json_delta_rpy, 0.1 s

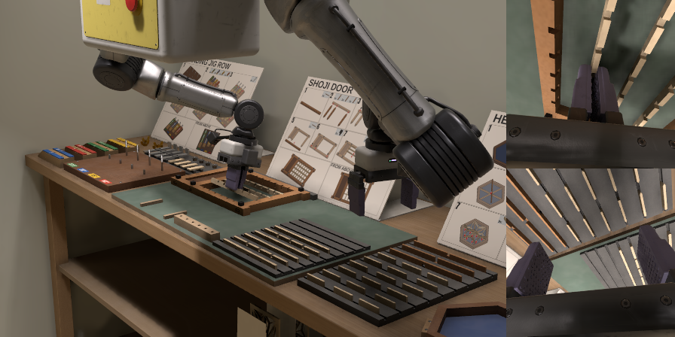R 303 -220 153, 0 0 -100, -96 26 0, 94. L 364 328 46, -26 0 -97, 97 0 -26, 5. Base. Camera -652 -1125 581, 57 78 -27, 80 -59 -1

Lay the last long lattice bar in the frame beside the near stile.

{"left": {"position": {"x": -0.8, "y": 0.1, "z": 0.1}, "rotation": {"roll": -0.3, "pitch": -3.9, "yaw": 0.2}, "grip": 0.00}}
